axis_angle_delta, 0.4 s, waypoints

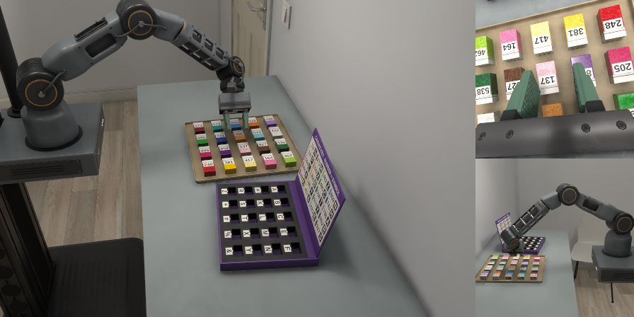R 598 -11 90, -1 -73 -68, -100 1 0, 44. Base. Camera 383 -1138 804, 15 79 -59, 98 -18 2

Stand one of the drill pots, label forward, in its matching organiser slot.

position: 1.6 0.0 -2.9; rotation: -0.30 0.12 0.95 1.4
base: 0.0 0.0 0.0
